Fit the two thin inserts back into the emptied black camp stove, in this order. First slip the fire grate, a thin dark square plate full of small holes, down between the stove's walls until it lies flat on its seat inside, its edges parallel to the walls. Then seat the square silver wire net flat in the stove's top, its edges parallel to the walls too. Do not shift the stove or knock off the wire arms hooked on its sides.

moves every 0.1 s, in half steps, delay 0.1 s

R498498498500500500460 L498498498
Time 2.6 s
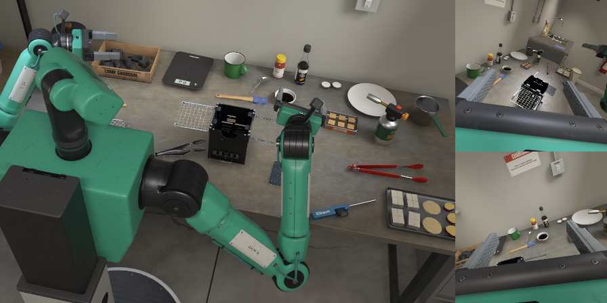C548 R567728510518514597597516480110e561804417 L431729559597510521522488403110e331800523

R497516503492490498460
R497542512482476496460
R500566518473466494460
R499580520467460492460
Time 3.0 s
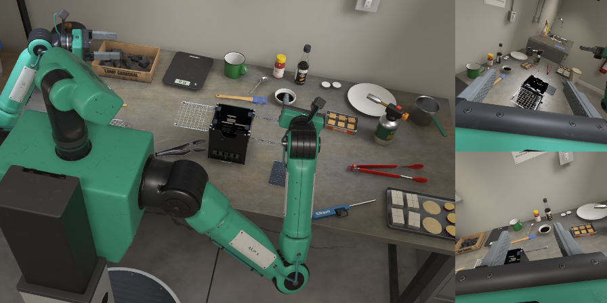C548 R567737513504525597599512493049e561803413 L431729559597510521522488403110e331800523

R499582520465456492500
R499584520464456494500
R502584519465456492500
R502586517466454488500
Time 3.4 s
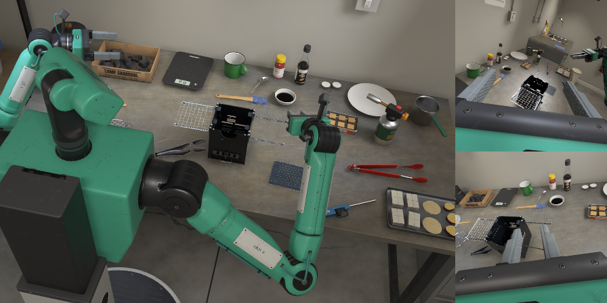C548 R567753517479547586598509519030e565798411 L431729559597510521522488403110e331800523

R502586517469454485500
R505584515473454484500
R505584515476454480500
R507584516478452479500
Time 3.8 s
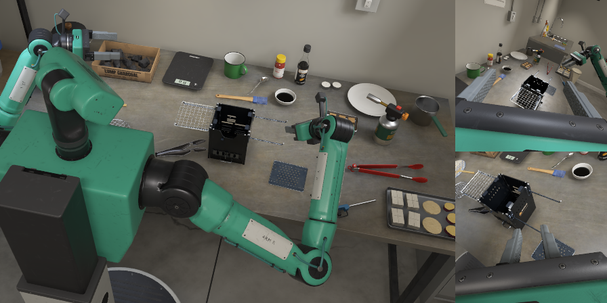C548 R569774522458569559584505554030e574785412 L432729559597510521522488403110e331800523

R509584516481452477500
R509582516483452476500
R509584514485450474500e524460549
R509588514485450474500e513484560
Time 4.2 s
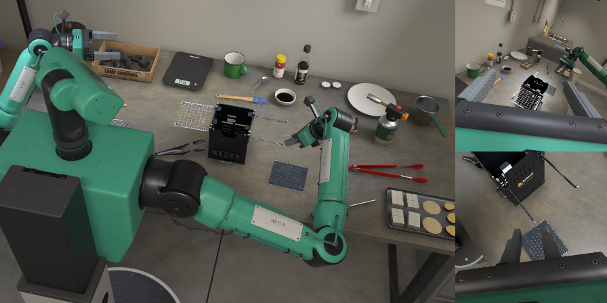C548 R571793526455583532559501581030e581773420 L431729559597510521522488403110e331800523

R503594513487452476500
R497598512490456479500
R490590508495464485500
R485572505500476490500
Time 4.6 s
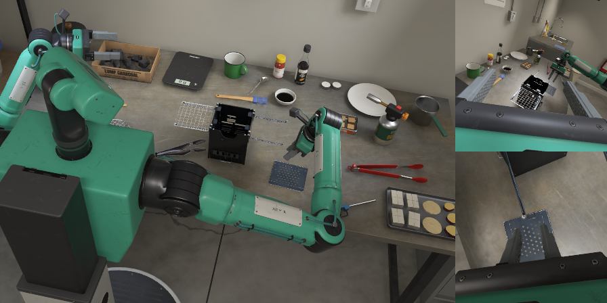C548 R571812529460591513533501594030e580775429 L432729559597510521522488403110e331800523

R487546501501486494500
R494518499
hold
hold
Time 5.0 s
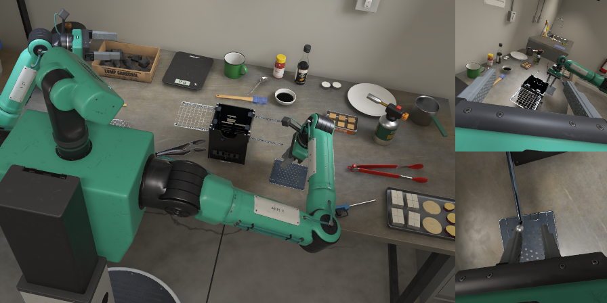C548 R570820529462592509524500597030e579779432 L431729559597510521522488403110e331800523

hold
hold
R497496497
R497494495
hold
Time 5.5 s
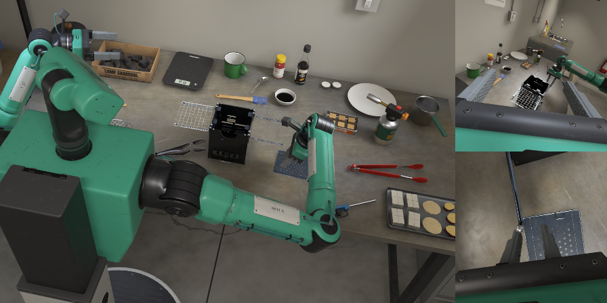C548 R569820529462592510525500597030e579779432 L431729559597510521522488403110e331800523

hold
R499498504
R505504532499500496500
R511510560498500491500
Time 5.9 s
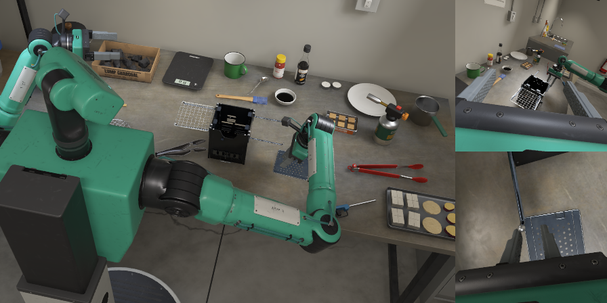C548 R570820529462592510525500597030e579779432 L432729559597510521522488403110e331800523

R507518576496500489500
R500526570497502487500 L496500499
R489530539
R480530506
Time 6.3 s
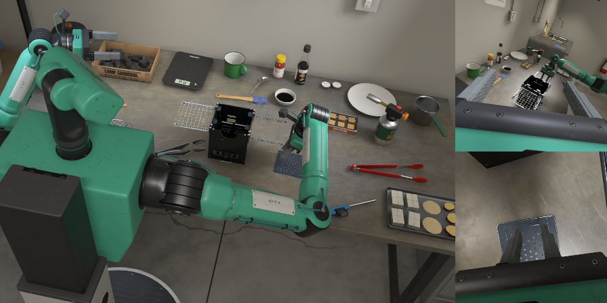C548 R571825545469595507525501597030e574784449 L431729559597510521522488403110e331800523

R483526492e491518496
R493520494e492516500
R496510499
hold
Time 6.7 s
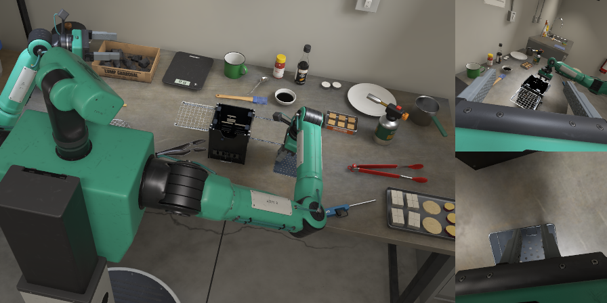C548 R569830544470595508526500597030e573787448 L431729559597510521522488403110e331800523

hold
R498500498500500500470
hold
hold
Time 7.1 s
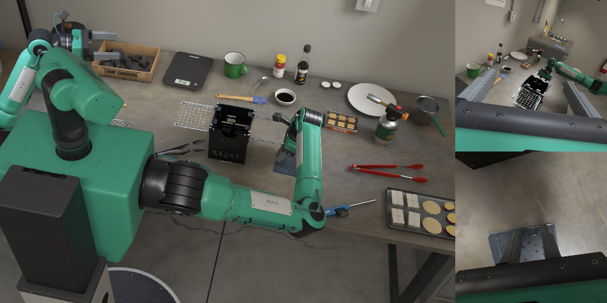C548 R568830544470595508526500597022e573787448 L431729559597510521522488403110e331800523

hold
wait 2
R517480496
R536458496
R544438506502500502500
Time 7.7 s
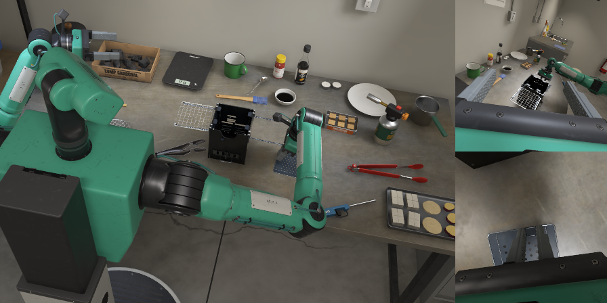C548 R570829544470595508526500597017e573786448 L431729559597510521522488403110e331800523

R541426518501500504500
R533414526501498506500
R521406525503498505500
R509398514503496503500e514450528
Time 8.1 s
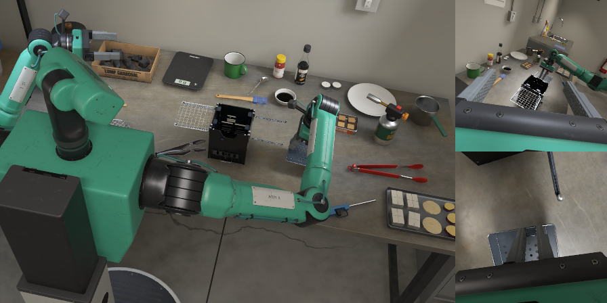C548 R579812548466594508525501597017e576778456 L431729559597510521522488403110e331800523

R498394502502496502500e524432512
R491392494500496502500e526424504
R485394494499496504500e521426505
R469400499503496507500e515440507
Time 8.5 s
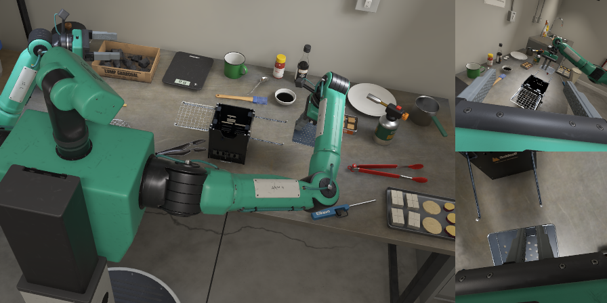C548 R579790549464593508522500598017e581762457 L431729559597510521522488403110e331800522

R448410502504496511500e506462510
R424426507504496517500e498486518
R407446513505498524500e493504521
R397464518504498526500
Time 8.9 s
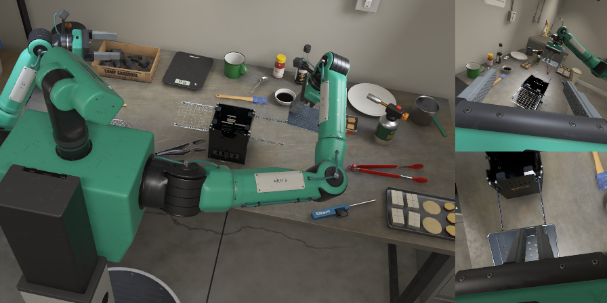C548 R567773550455589509519500598017e581758459 L431729559597510521522488403110e331800523

R394474517504498528500
R392478516506498528500
R392480516506498528500
R391484518506498528500
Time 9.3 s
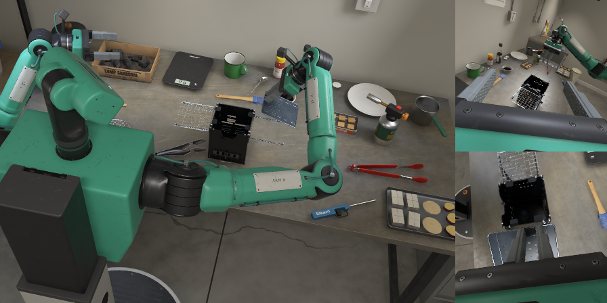C548 R544767554438577511518500598017e579763463 L431729559597510521522488403110e331800523

R393492519508498528500
R393502519507498530500
R396510517507500532500
R411514514506500528500
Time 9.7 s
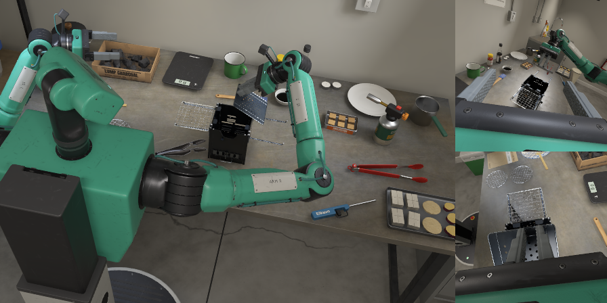C548 R524767558424564513517499599017e576769466 L431729559597510521522488403110e331800523

R434512510503500521500
R462506504501500513500
hold
R498498498
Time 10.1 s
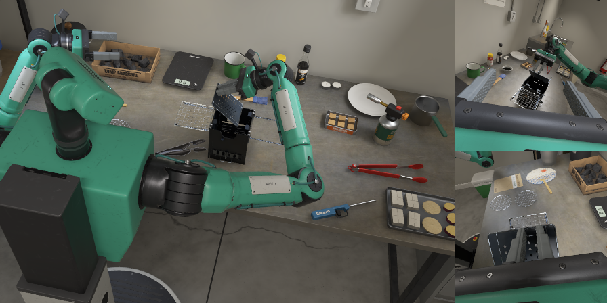C548 R509769560415550515517500599017e572777467 L431729559597510521522488403110e331800523

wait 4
R498498500
hold
hold
R498498498
hold
R505510495502500500500
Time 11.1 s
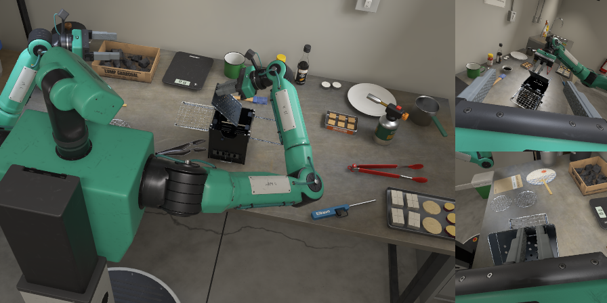C548 R509770560415550515517500599017e572777467 L431729559597510521522488403110e331800523

R516532491502500502500
R525550491
R525556491
R520554492500502498500
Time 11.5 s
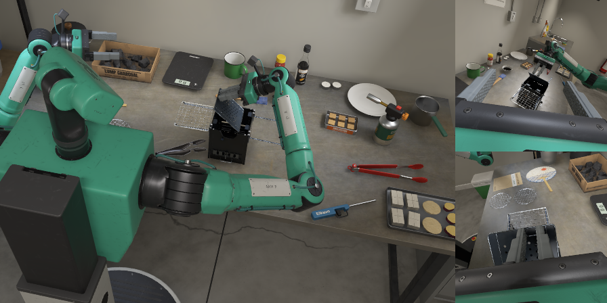C548 R513778559414549515517499599017e572780462 L431729559597510521522488403110e331800523

R515552495501500496500
R511552496499500494500
R509552496498500491500
R500544498499500487500
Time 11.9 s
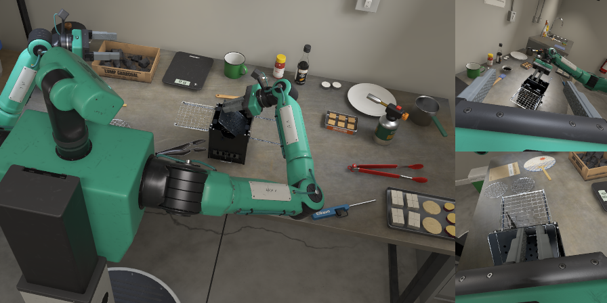C548 R517790559416551515517499599017e572783459 L431729559597510521522488403110e331800523

R488534499497500477500
R482524500497500469500
R484520498502502464500
R485522494504502464500
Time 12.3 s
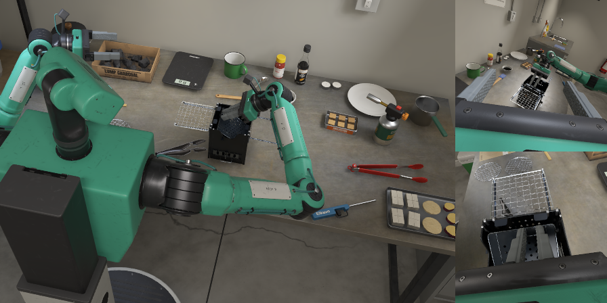C548 R515797559426566514517497599017e573780461 L431729559597510521522488403110e331800523

R487526495504502464500
R489530495504502464500
R490534498502502466500
R492534500498502471500
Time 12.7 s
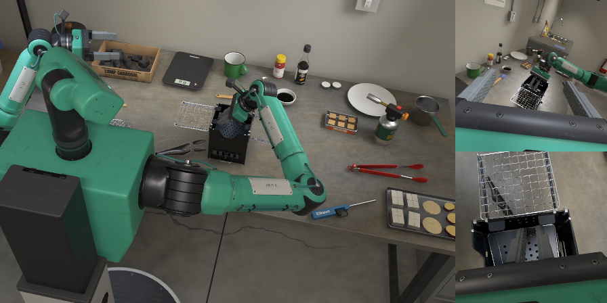C548 R512804558447583518517489598017e573778463 L431729559597510521522488403110e331800523

R494532501498502475500
R496528499497502477500
R498524500496502481500
R498514500497502487500
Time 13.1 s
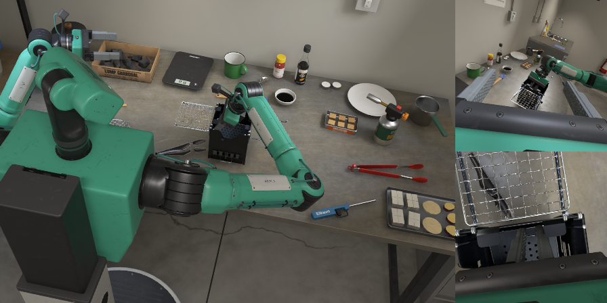C548 R511811559463591517516488598017e571778467 L431729559597510521522488403110e331800523

hold
R498498498
hold
hold
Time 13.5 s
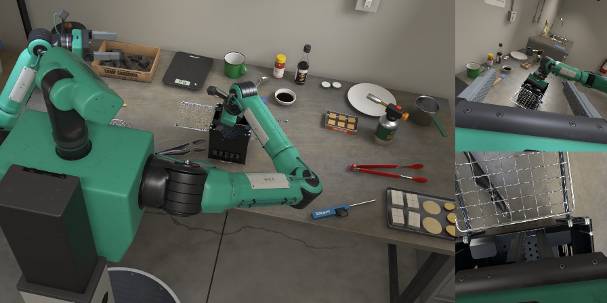C548 R511812559467593517516488598017e571778468 L431729559597510521522488403110e331800523

R498504498498500498500
R500508498497500497510
R500504498497500497509
hold
hold
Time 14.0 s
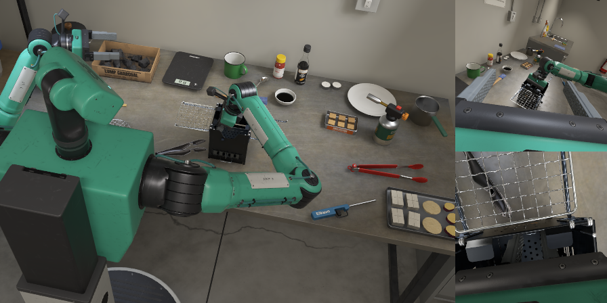C548 R512814559468594515516490598026e570779469 L431729559597510521522488403110e331800523

L502500498500500502460
L525518498500504510460
R500494498 L552538496499510520460
R509470496 L571552496499514531466
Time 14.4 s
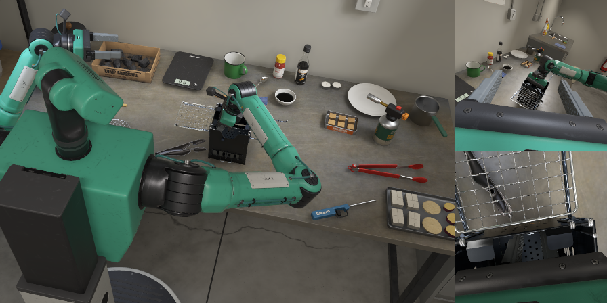C548 R512814559469594515516490598026e570779469 L435732559597515519521489403071e333798525

R518440492499500504500 L579558498498514534500
R527418490498500510500 L579560496498516534500
R533406489494502515500 L579562496501516533500
R538402488494502519500 L581562496503516533500e568472534
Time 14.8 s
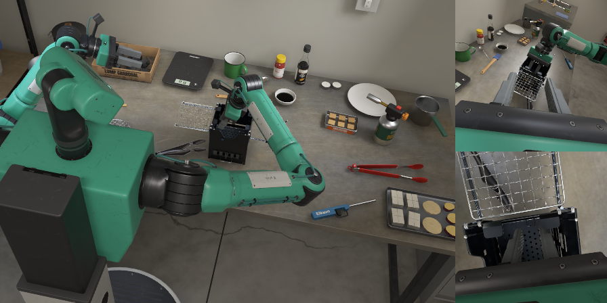C548 R516801557464592513517492598026e574772468 L452745559592539508512492401046e343791534

R541402483493500521540 L585562497503516533500
R550414468494500517540 L585562497503518531500
R558426454495500511531 L583564496505518530500
R565442441499500506500 L581564496506518528500
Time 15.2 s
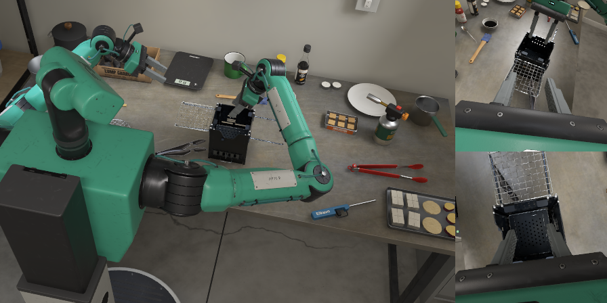C548 R527781552452587510518499598066e578765462 L471759559580560497500495400046e360784541

R567454431 L577566497506518526500
R568460425 L569576495505516522500
R568462425 L559582495507512516500e557506493
R568462427 L540578495506510510500e540518487
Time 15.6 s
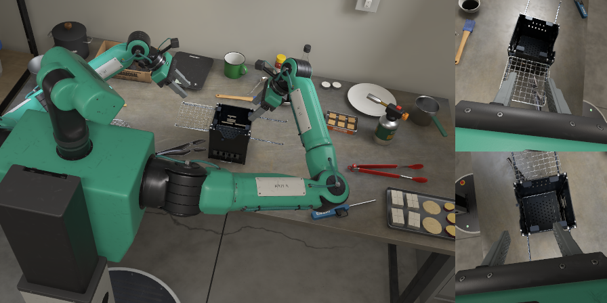C548 R540773540451587509518500598070e584759450 L486773559568573491489498401046e371781542

R568462427 L524564495503506505500
R560466434 L507536495502502502500
R550472444 L501510496
R528484467 L498498500
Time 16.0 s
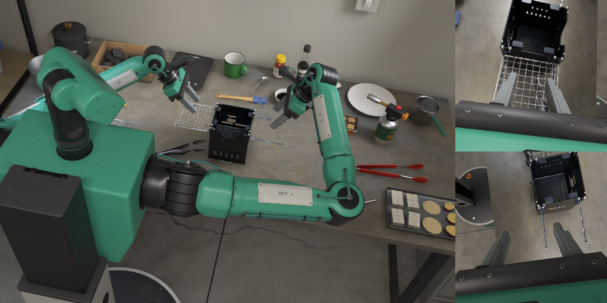C548 R556764524451587510518499598070e588746429 L493787558563577490484500401046e376784540

hold
R498498500
hold
hold
